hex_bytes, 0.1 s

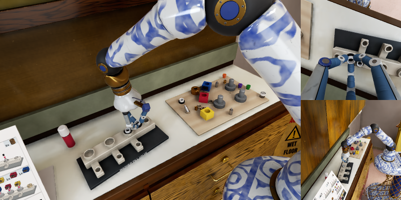R -93 463 469, 15 99 5, -94 16 -29, 15, tips 0 -16 146, 14 7 146, -13 8 146. Base. Camera 562, -6 62 78, 100 9 0

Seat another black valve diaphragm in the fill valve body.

81391B7E87918067F4FF0800800800800800800800800800800800800
